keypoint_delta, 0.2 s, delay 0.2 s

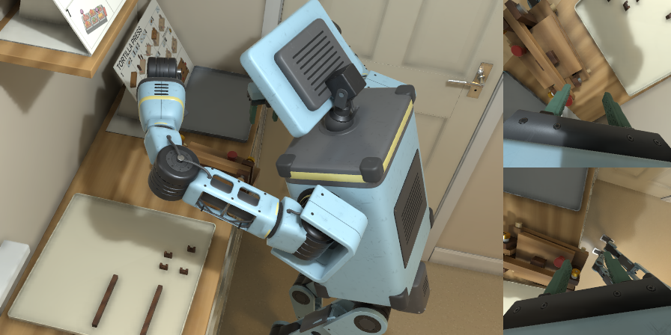R 158 1188 1397, -2 100 1, 96 1 29, 60. L -126 1141 1243, 0 100 0, -87 0 -49, 60. Base. Camera 1380, 7 71 70, 99 -10 0

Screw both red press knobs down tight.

done
